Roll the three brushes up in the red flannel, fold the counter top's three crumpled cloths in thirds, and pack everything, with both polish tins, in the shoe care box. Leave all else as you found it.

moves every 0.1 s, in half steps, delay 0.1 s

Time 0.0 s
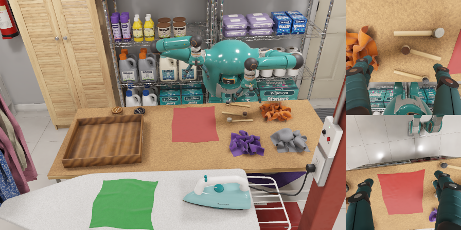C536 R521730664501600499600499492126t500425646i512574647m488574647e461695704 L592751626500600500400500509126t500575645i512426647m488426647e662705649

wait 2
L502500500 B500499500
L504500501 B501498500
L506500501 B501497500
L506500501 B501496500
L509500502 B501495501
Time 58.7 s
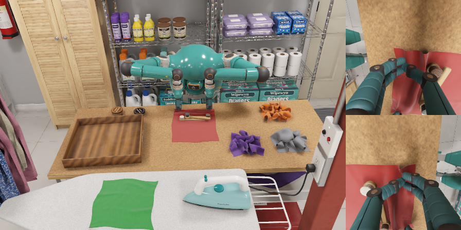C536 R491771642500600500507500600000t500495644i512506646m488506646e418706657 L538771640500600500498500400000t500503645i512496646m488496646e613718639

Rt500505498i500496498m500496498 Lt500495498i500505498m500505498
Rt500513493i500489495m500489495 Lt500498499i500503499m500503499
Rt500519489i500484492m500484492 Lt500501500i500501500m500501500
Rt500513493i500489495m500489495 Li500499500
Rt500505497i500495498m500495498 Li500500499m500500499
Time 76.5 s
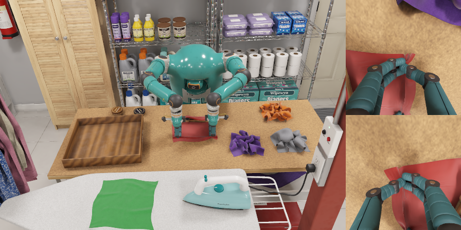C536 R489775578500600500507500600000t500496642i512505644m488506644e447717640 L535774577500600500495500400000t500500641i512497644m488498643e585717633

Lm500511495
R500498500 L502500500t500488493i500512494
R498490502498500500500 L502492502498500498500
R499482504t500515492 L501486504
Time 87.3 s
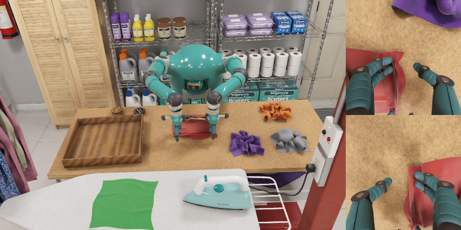C536 R488769575500600500507500600047t500467646i512530647m488532647e451716640 L535768574500600500495500400042t500530645i512470646m488471646e581715633

R497472517t500513500i500487500m500488500 L503474514i500511500m500512500
R497474533t500513500m500488500e466472513 L504474528t500488500i500511500m500512500e531472510
R496474550t500506500i500488500m500487500 L509474541t500495500i500511500m500507500
R495472566t500506500i500494500m500494500 L511474555t500495500i500504500m500505500
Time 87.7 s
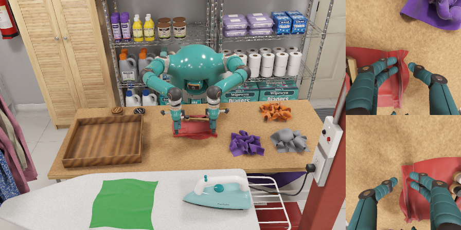C536 R488763582500600500507500600021t500481646i512518647m488520647e444710643 L536763580501600500495500400017t500516645i512481646m488483646e587710635

R496474577500500500500t500505500i500495500m500494500 L512474565t500498500i500504500m500504500
R495474585t500504499i500498499m500498499 L513474573t500499500i500501500m500501500
R494476587t500507497i500494498m500495498e444476534 L514478575t500496498i500504499m500503499
R496486558t500501500i500499500m500498500e468480523 L510488549t500499500i500503500m500501500
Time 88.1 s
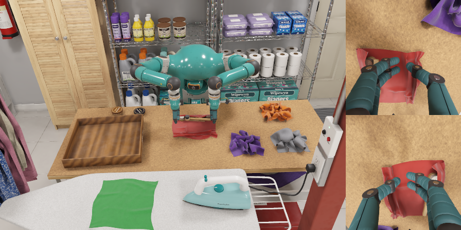C536 R486757602500600499507501600008t500488644i512512646m488513646e430705650 L540757597501600499495499400010t500513645i512485646m488486646e600704639

Lt500498500i500501500m500502500
L500500500t500496499i500503499m500504499
Lt500501500i500501500m500500501
Lt500502501
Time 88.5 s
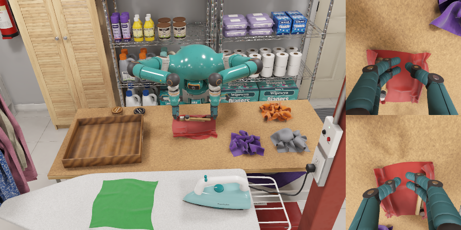C536 R486757602500600500507500600010t500486646i512513647m488513647e429704651 L540757597501600500495500400006t500511644i512487646m488489646e602704640

Li500500501m500498501
R500500500t500496500i500504500m500503500 L498502500t500506501i500496501m500495500
R500502500498500500500t500488500i500512500m500512500 L492502502498500500500t500513500i500487500m500487499
R500502502494498501500t500480500i500520500m500520500 L487502507496500501500t500521500i500479500m500479500
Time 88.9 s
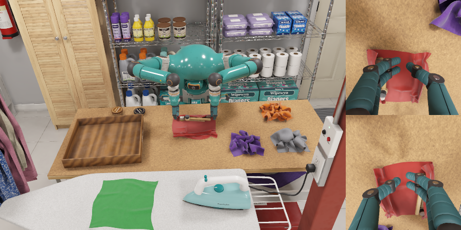C536 R486757602500600499507501600022t500480646i512519647m488519647e429704651 L539757598500600499495499400023t500521646i512481647m488481646e601704640

R499504504494498501500t500475500i500526500m500526500 L486502509494500501500t500526500i500474500m500476500
R499504504494498499500t500472500i500527500m500527500 L486504509494502501500t500528500i500472500m500472500
R498504502494498499500t500472499i500529499m500529499 L486504509494502501500t500528500i500471500m500471500
R500504502494498499500t500471499i500525499m500525499 L484504510494500499500t500528500i500471500m500470500
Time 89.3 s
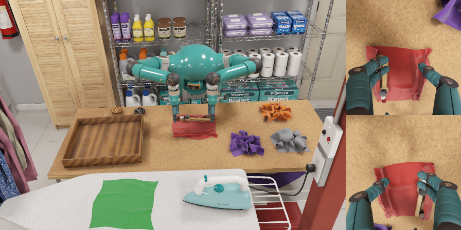C536 R486758603500600494505506600085t500448646i512550647m488550647e427704652 L535758600500600494494494400088t500553646i512448647m488449647e601703640

R501504504494498501500t500475500i500527500m500527500 L484502510494500499500t500525499i500473499m500473499
R499504504494498501500t500481500i500519500m500519500 L486504509494500501500m500482499
R501504504494498499500t500491500 L486504509494500501500i500491499
R501504504494498499500t500496499i500504499m500504499 L486502509494500501500t500503500
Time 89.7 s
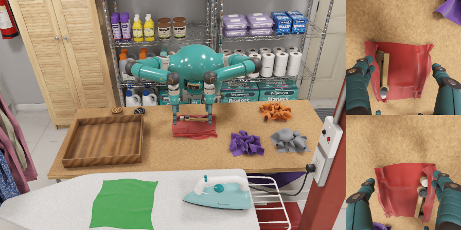C536 R487759604500599489503511599126t500426646i512573647m488573647e425704653 L532758602499599490494490401126t500574645i512426646m488426646e600702640

R498504502494498501500 L484502510494500501500
R498504502494498501500 L486502509494502499500t500501500
R501504504494498499500 L486504509494502499500
R501504504494498499500 L486504509494500501500
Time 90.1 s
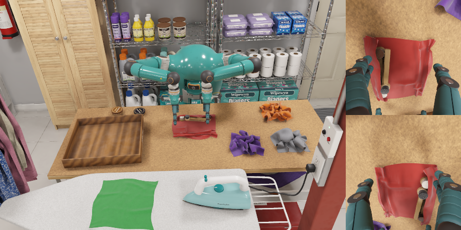C536 R486760604500599485502515599126t500425645i512574646m488574646e423704654 L529759604499599485493485401126t500575645i512426646m488426647e599702640

R501504504 L486502509494500501500
R498504502494500501500 L484502510494500501500
R498504502494498501500 L484504510494500501500
R501504504494498499500 L486504509494500499500
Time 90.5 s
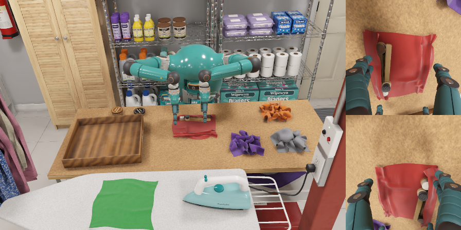C536 R486761605500598481501519598126t500425645i512574646m488574646e422704655 L526759606499598481494481402126t500575645i512426646m488426647e598701640

R501504504494498499500 L486504509494502499500
R498504502494498501500 L486502509
L491502506498500500500
hold
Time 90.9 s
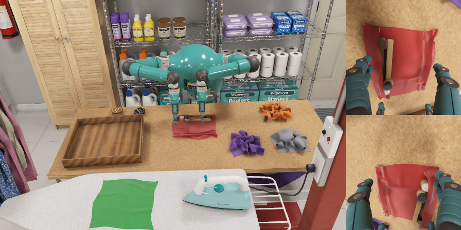C536 R486761605500597478500522597126t500425645i512574646m488574646e421704656 L523760607499597478493478403126t500575645i512426646m488426647e596701639

hold
hold
R500508502 L500508500
R500516502 L500518502
R500522500 L500524502
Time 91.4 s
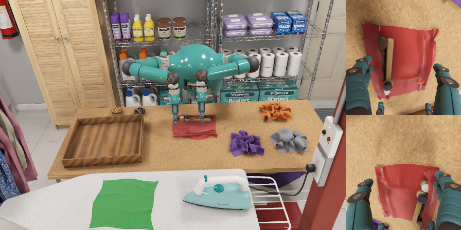C536 R486764605500597478500522597126t500425645i512574646m488574646e421705656 L523763608499597478493478403126t500575645i512426646m488426647e596702639

R500522500 L502524500
R500520500 L500522500e498502498
R498520500 L500522502
R498520500 L500522502
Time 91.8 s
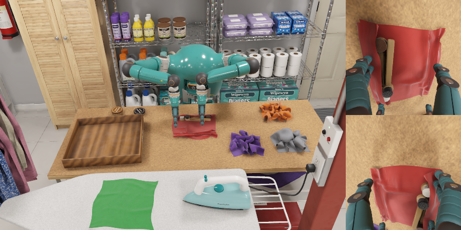C536 R486768606500597478500522597126t500425645i512574646m488574646e420707655 L523768608499597478493478403126t500575645i512426646m488426647e596703639

R500518502 L500522502
R500512510 L500514510
R500506520e491494508 L502506518
R501502524e490490510 L503502522
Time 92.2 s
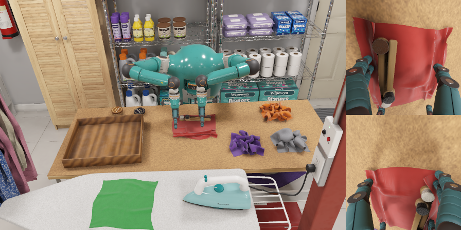C536 R486770608500597478500522597126t500425645i512574646m488573647e419707655 L523770609499597478493478403126t500575645i512426647m488427647e597704638

R501504524m500501500 L503504524
R501504524 L503504522
R501504526 L503504522m500498499
R501504526 L501502522
